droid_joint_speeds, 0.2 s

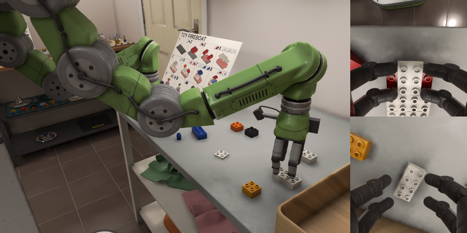R joints 38 18 22 72 121 147 63, 464 -493 53, 0 0 -100, 94 34 0, 44, tips 18 -30 147, 18 29 147, -18 29 146, -18 -30 147. L joints -30 -12 42 82 121 145 53, 412 11 25, 1 1 -100, 15 99 1, 31, tips 18 25 130, 18 -22 129, -18 -21 128, -18 23 129. Torso joints 704. Base. Camera -69 -765 469, 54 72 -44, 78 -62 -7

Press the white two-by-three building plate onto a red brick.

[0.00, 0.06, -0.11, 0.06, -0.03, 0.03, 0.63, 0.65, 0.000, 0.000, 0.000, 0.000, 0.000, 0.000, 0.000, 0.000, 0.000, 0.000, 0.000, 0.000, -0.01, -0.01, 0.02, 0.00, -0.02, 0.02, -0.01, 0.73, 0.000, 0.006, 0.000, 0.000, 0.000, 0.000, 0.000, -0.009, 0.002, 0.000, 0.006, 0.001, 0.001, 0.000, 0.000, 0.00]
